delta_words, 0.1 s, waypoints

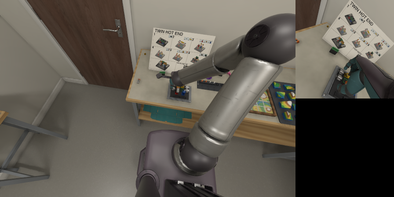R 161 683 473, 0 100 0, 20 0 98, 32, tips 15 14 124, 15 79 125, 7 43 74, -10 40 66, -22 39 59. Base. Camera 791, 0 88 47, 100 0 0

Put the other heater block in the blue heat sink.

R left 59 down 7 away 23 ccw 1 open 1t500499500i500500500m500500500r500500500l500500500 B500500500
